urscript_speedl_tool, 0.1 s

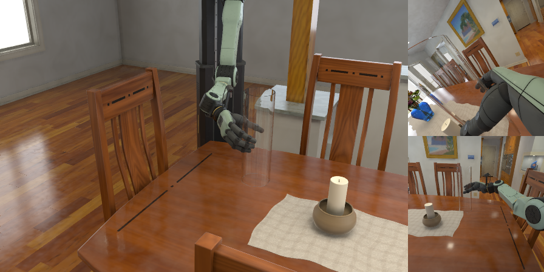R 182 604 1387, 88 32 -36, -38 0 -93, 100, tips 19 -6 148, 26 113 150, 5 113 150, -17 112 146. Camera 924, 0 40 92, 100 1 0

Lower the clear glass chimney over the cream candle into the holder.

speedl(in_tool([0.189, -0.001, 0.114, 0.07, -0.02, -0.04]), a=5)
rq_move(67)
set_thumb([0.000, 0.000, 0.000])
set_index([0.000, 0.000, 0.000])
set_middle([0.000, 0.000, 0.000])
set_ring([0.000, 0.000, 0.000])
